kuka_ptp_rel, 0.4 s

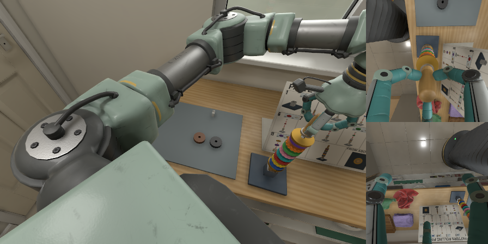R joints -13 128 21 106 -85 102 84, 385 -401 464, 0 0 -100, 0 100 0, 142, tips 0 -82 147, 71 41 147, -71 41 147. L joints 89 15 -75 90 -139 132 88, 503 29 322, -1 0 -100, 49 87 0, 23, tips 0 20 132, 17 -9 132, -17 -9 132. Torso joints 445. Base. Head 48 52. Camera 76 54 692, 40 45 -79, 74 -67 0

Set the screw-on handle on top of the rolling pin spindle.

L: PTP_REL {A1 -1.18, A2 0.16, A3 -0.20, A4 0.39, A5 -0.51, A6 -0.87, A7 0.54}
L: GRIP(8.6)
